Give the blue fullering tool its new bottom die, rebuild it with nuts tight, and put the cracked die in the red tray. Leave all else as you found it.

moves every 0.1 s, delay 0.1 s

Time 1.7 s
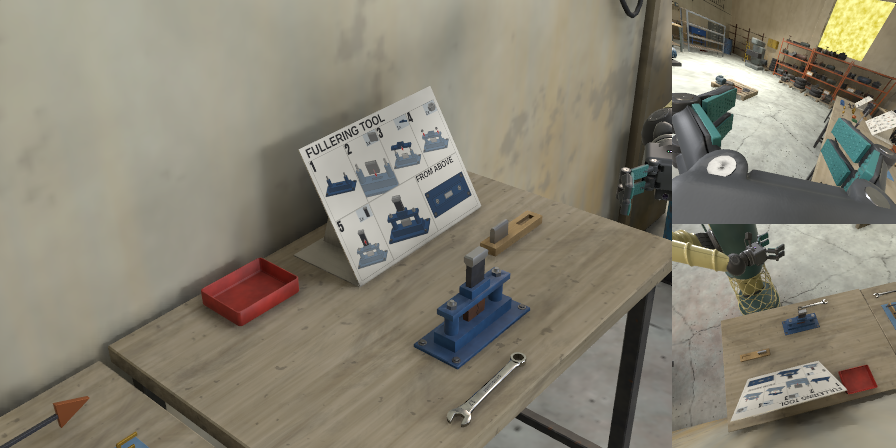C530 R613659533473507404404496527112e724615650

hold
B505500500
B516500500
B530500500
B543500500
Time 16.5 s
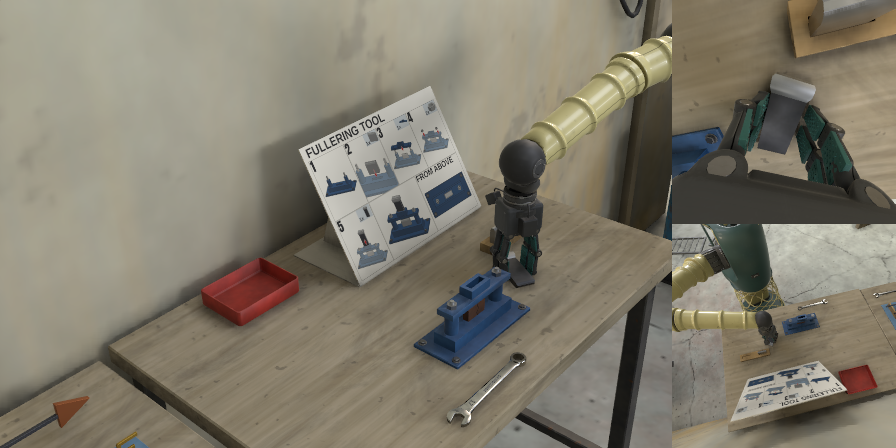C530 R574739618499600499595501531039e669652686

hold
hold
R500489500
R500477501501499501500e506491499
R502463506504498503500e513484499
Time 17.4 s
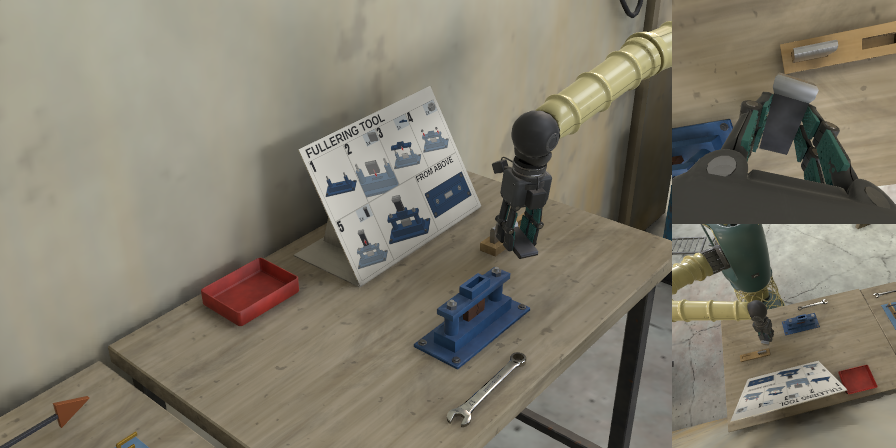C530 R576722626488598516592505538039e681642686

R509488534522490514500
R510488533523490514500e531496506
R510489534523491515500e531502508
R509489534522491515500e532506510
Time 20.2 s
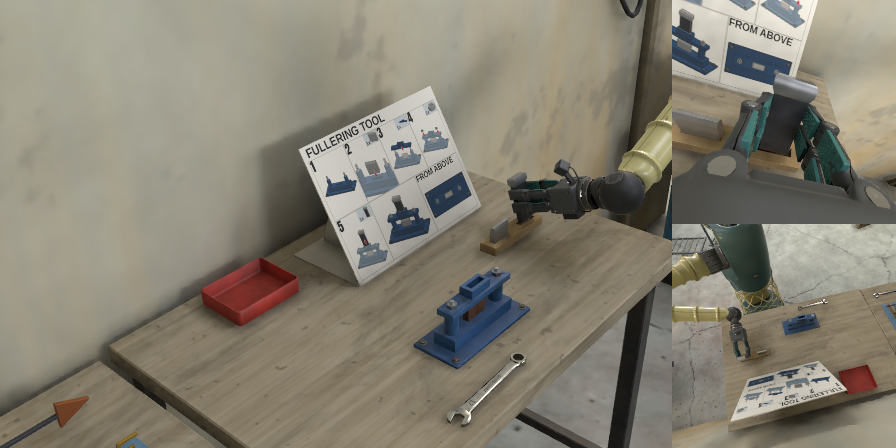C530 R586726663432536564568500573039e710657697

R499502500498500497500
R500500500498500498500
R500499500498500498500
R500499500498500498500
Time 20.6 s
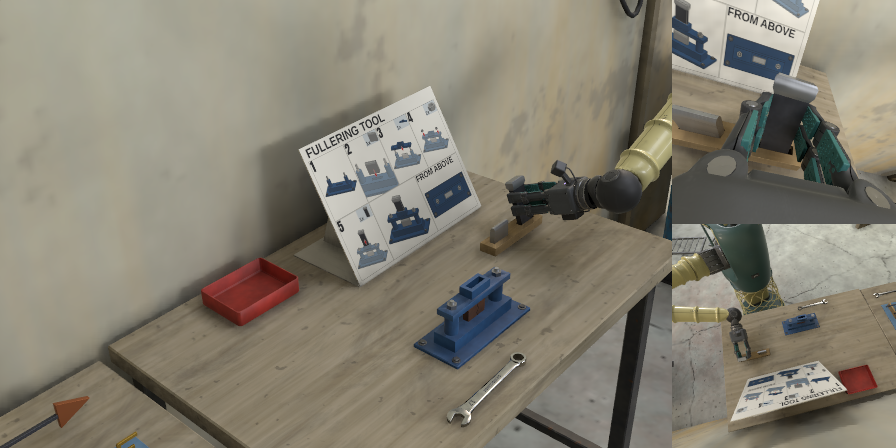C530 R585727664433540563568500573039e710657697

R500499499
R500499499
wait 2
R500499499
R500500499
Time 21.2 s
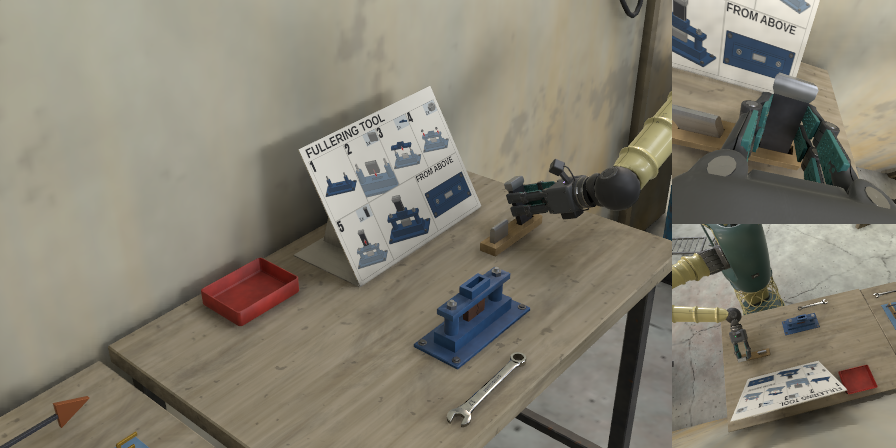C530 R585727664434542562568500573039e710657697

hold
hold
R500500499500500499526
hold
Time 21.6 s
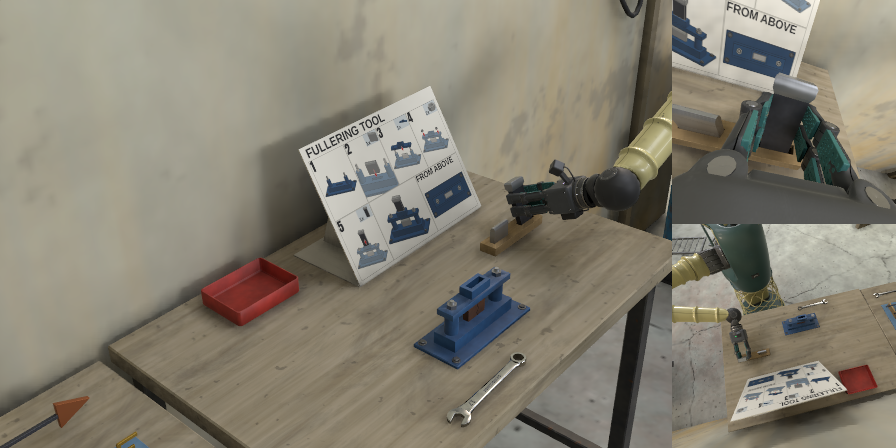C530 R585727664434542562568500573040e710657697

R500500500500500500500
hold
R502499499
R507491493
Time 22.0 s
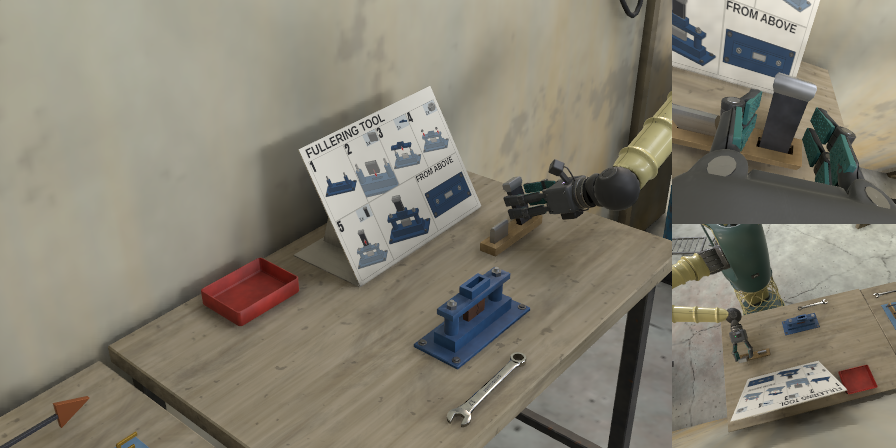C530 R585727664434542562568500573066e710656697

R512483487500502500500
R511478479496512499500e477479490
R506480472492523498500e447469482
R498487471490530497500e428468474
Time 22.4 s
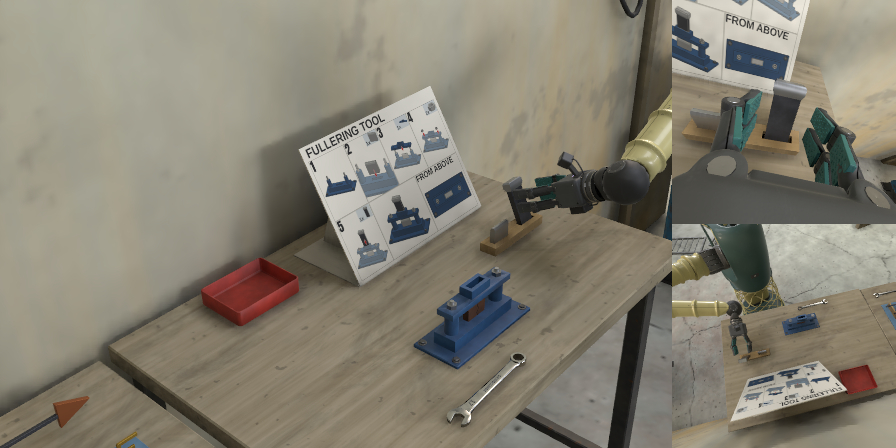C530 R590719656445547569579504561066e702648693

R493493474490534497500e424475471
R491495475489537497500e426484470
R489496472487541496500e430492470
R488495468486543496500e437488465
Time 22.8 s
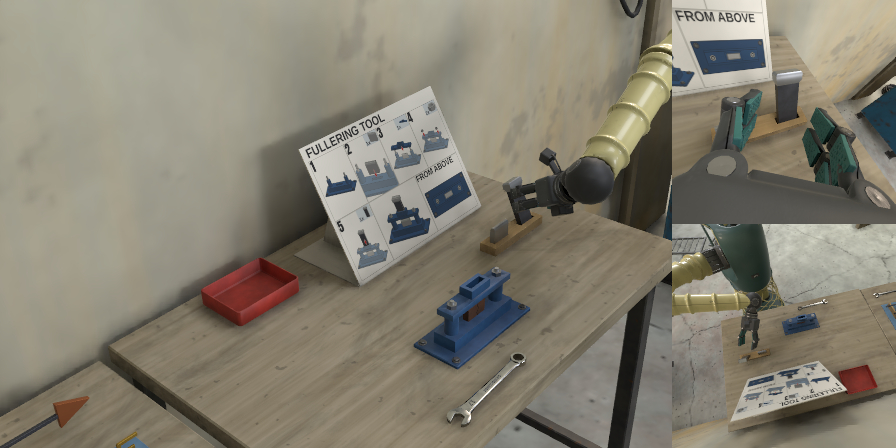C530 R586717645488561578599506510066e671641682

R488495467486543496500e448471455
R489495468487543499500e461457448
R488494467489544505500e473451446
R487493466490544510500e484451445
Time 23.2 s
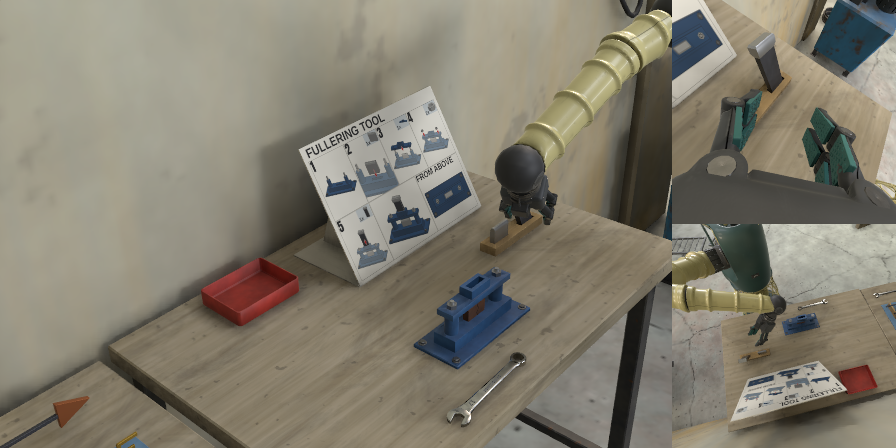C530 R582715633529573562590502456066e656630667

R487493467491545512500e492463457
R487493467491545513500e497484480
R485495468491544513500e501496498
R485495469492544513460e506498504
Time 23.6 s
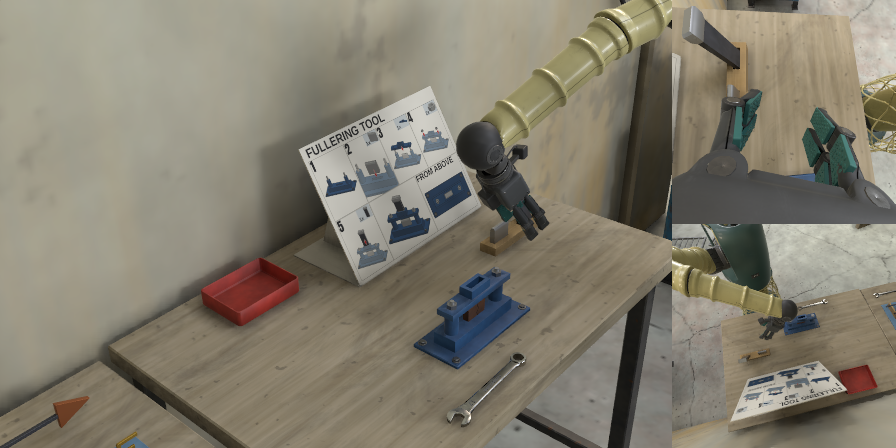C530 R576713618544586527542506410066e651616650

R486494468494544514500e510495503
R485494467498544514500e512489498
R485494468503544513500e511480486
R485494469506544513500e510472474
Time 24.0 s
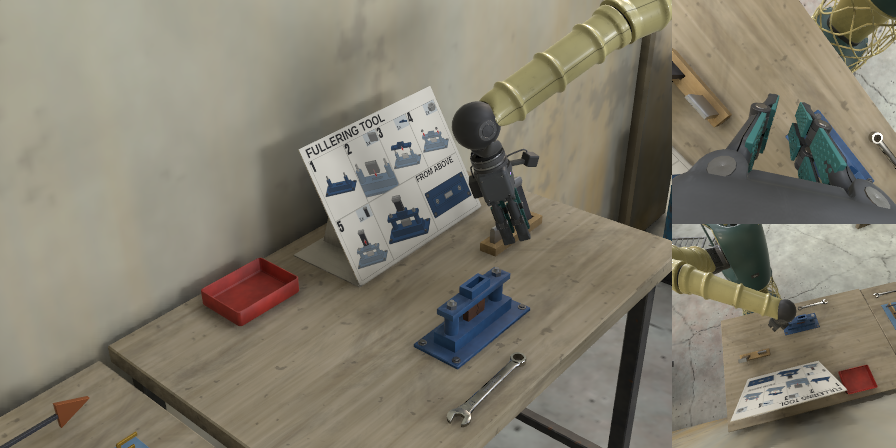C530 R569710605533594497478505403025e654613649

R485494468508544513500e510468465
R486494469508544512500e508466457
R485495471508543512500e507465449
R487495474508539511500e507468447
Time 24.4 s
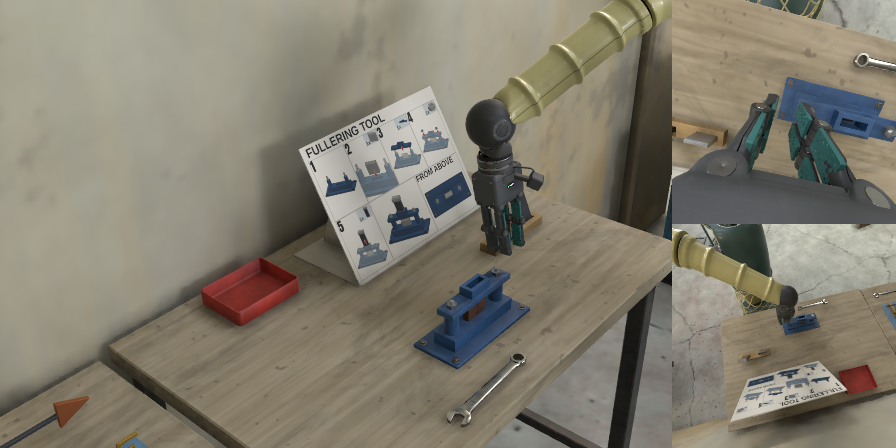C530 R562708591510599495418505443026e657596629

R490495479506530509500
R493497486504520506500
R497499494501509503500
R499500499500502501500
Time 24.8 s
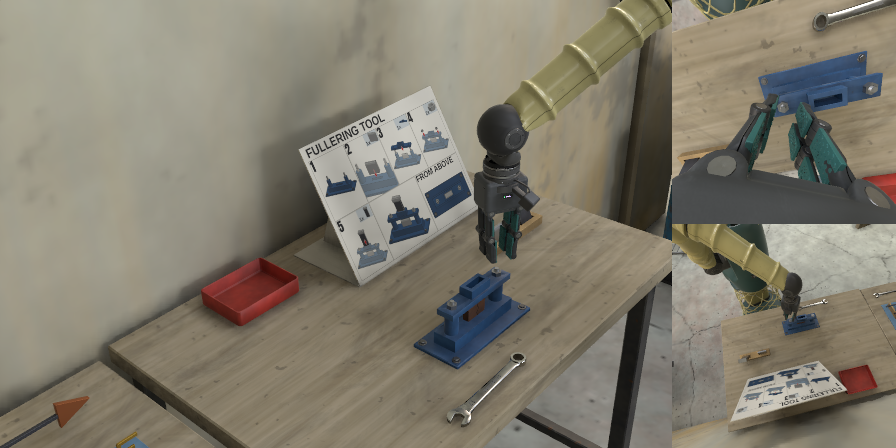C530 R559706584501600501404501472026e658589614

hold
hold
R500502499500510500500
R500504500500521500500
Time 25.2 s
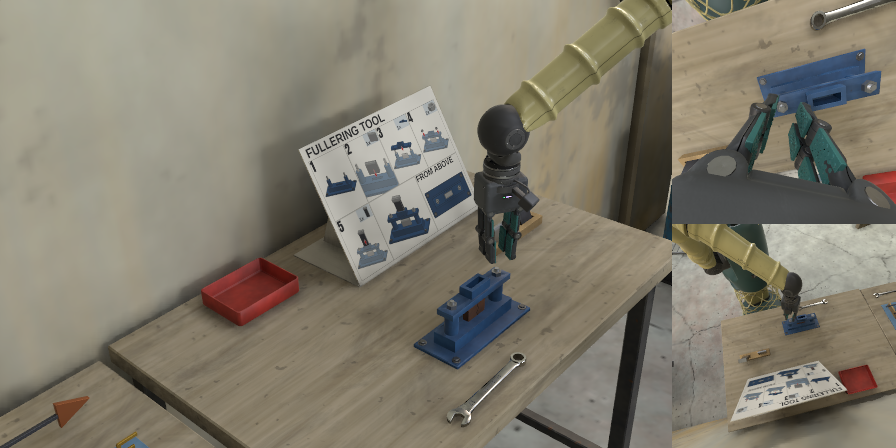C530 R558707585500600500403500478026e658588612

R500506500500531500500e499492474
R500507500500538500500e498492468
R500508501500542500500e498492462
R501509501500543500500e497494460
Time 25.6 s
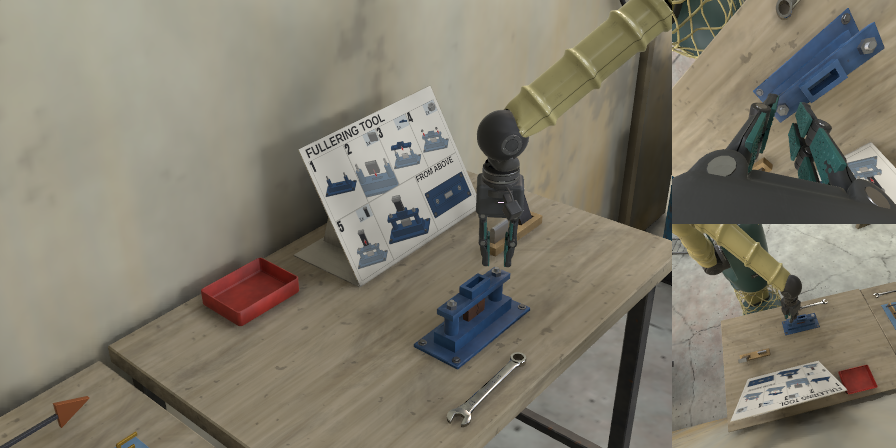C530 R558710585500600500405500531026e657585599

R501509500501539500500e496496463
R500509500501532500500
R500513500500519501500
R500516500500507501500
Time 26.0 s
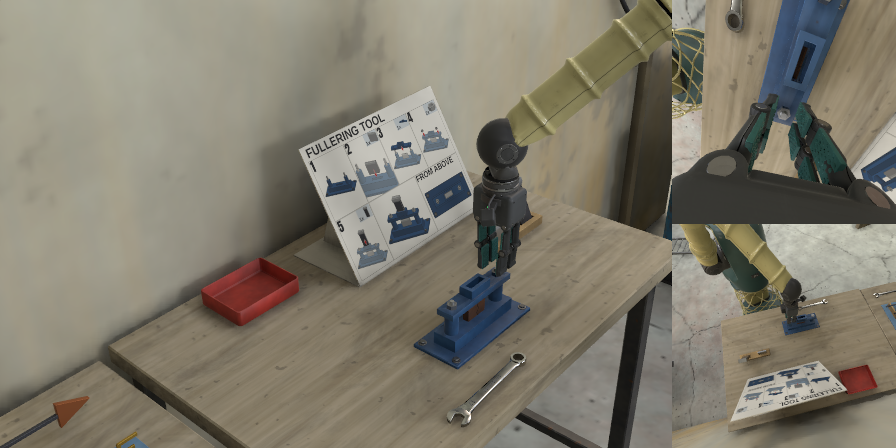C530 R558714585500600500429500570026e655584586

R500511501500501500500
R500504501500500500481
R500501500
hold
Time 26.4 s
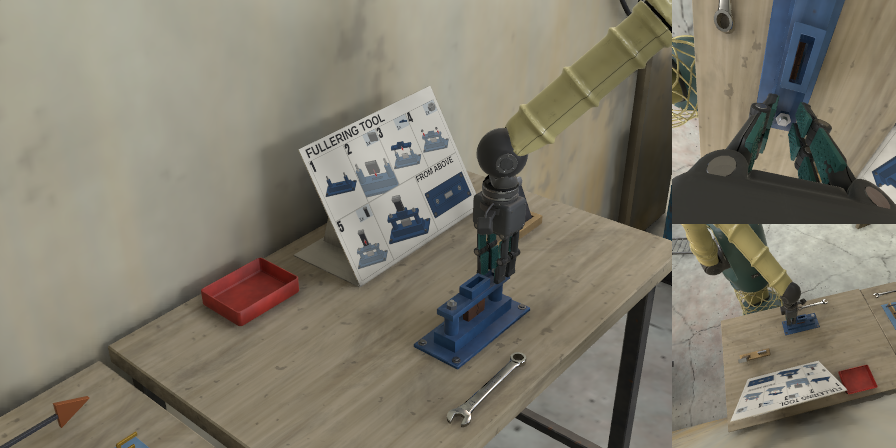C530 R559717585500600500430500571026e653585586

hold
hold
hold
hold
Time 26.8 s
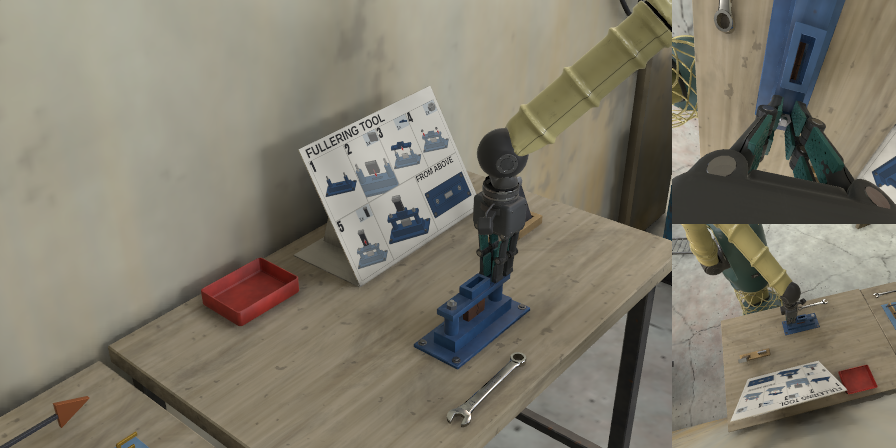C530 R559718585500600500430500571013e653585586

hold
hold
hold
R499499499500477500500e500503523
R499499499500454500500
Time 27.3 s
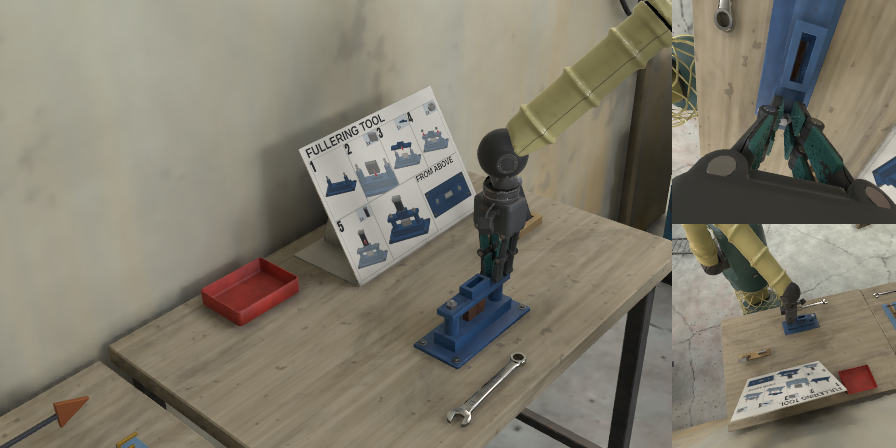C530 R559718585500600501427500569012e653585586

R499499499499444500500e501510554
R499499499499443500500
R499499498499444500500e499516555
R499499498499444499500
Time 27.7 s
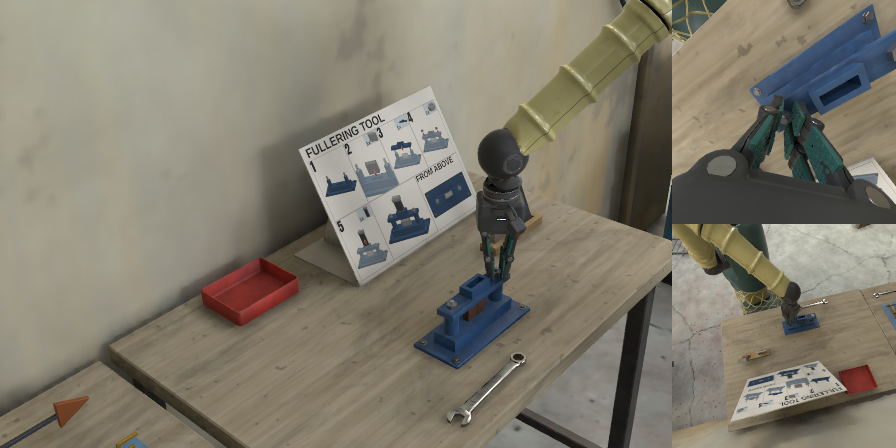C530 R559718585500600501401500484012e654590610

R499499498499444499500e497522552
R499499498499444500500
R499499498498444500500e497526546
R499499498499444500500e496528544
